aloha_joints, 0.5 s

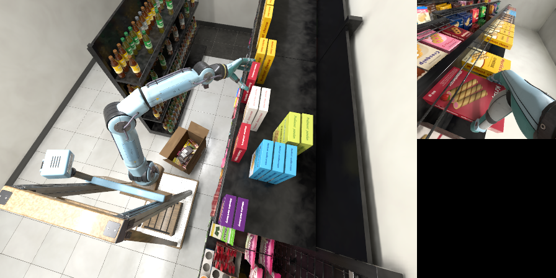R joints -9 13 -57 82 -7 19 -57, 658 -541 1717, -4 -93 -38, 100 -5 1, 96, tips 15 -15 121, 21 104 125, 4 101 125, -13 101 122, -28 106 101. Torso joints 897. Camera 46 -499 2352, 38 10 -92, 24 -97 -1
[-0.150, 0.228, -0.997, 1.434, -0.121, 0.324, -0.995, 1.00, 0.015, -0.015, 0.121, 0.021, 0.104, 0.125, 0.004, 0.101, 0.125, -0.013, 0.101, 0.122, -0.028, 0.106, 0.101, 0.897]

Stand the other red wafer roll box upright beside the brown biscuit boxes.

[0.027, 0.234, -0.846, 1.390, -0.012, 0.317, -1.131, 0.90, 0.013, -0.005, 0.123, 0.021, 0.095, 0.127, 0.004, 0.094, 0.126, -0.013, 0.098, 0.122, -0.028, 0.106, 0.102, 0.897]
